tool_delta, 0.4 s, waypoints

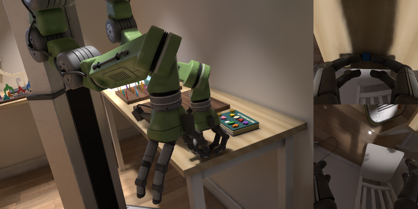R -11 334 503, 0 100 0, 59 0 81, 126, tips 19 -94 133, 18 94 134, -18 95 134, -18 -94 134. L 92 467 778, 4 99 -9, 92 0 40, 21, tips 18 18 131, 18 -18 131, -18 -18 131, -18 18 130. Base. Camera 454, -5 34 94, 99 16 0

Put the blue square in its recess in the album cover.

R500500500t500500500i500500500m500499500r500500500 L500501502500500500489t500495500i500507500m500507500r500493500 B500500500
